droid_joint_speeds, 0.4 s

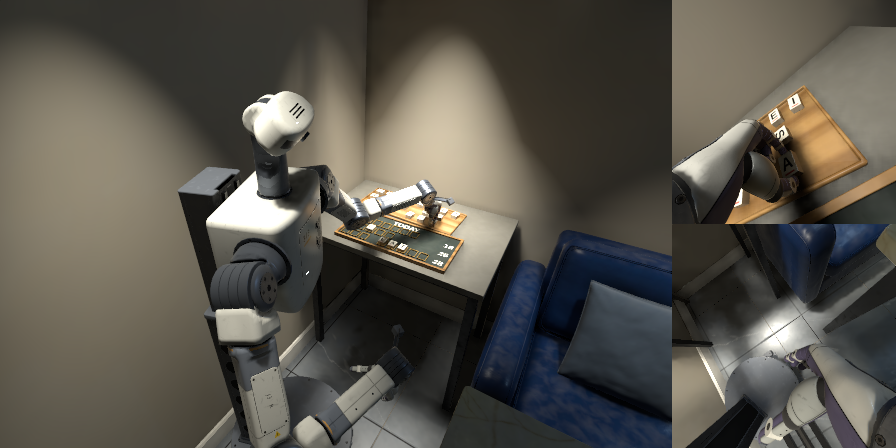R joints 15 29 -52 109 51 -84 54, 285 -30 722, -74 26 -62, 68 25 -69, 96, tips 15 -12 123, 21 106 124, 4 106 125, -13 107 122, -28 104 102. L joints 12 42 27 64 8 -65 36, 437 759 784, 0 2 -100, -35 -94 -2, 20, tips 15 -22 125, 15 -71 126, 7 -44 74, -10 -40 66, -21 -39 59. Torso joints 694. Base. Camera 371 -681 1672, -21 81 -54, 97 24 -2

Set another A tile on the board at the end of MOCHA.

[0.00, 0.00, 0.00, 0.00, 0.00, 0.00, 0.00, 0.00, 0.000, 0.000, 0.000, 0.000, 0.000, 0.000, 0.000, 0.000, 0.000, 0.000, 0.000, 0.000, 0.000, 0.000, 0.000, -0.02, 0.03, 0.03, 0.12, 0.03, -0.12, -0.01, 0.96, 0.004, -0.031, -0.009, 0.005, 0.026, -0.009, 0.000, 0.000, -0.008, 0.000, 0.000, -0.007, -0.001, 0.000, -0.005, 0.000, 0.000, 0.000, 0.000]
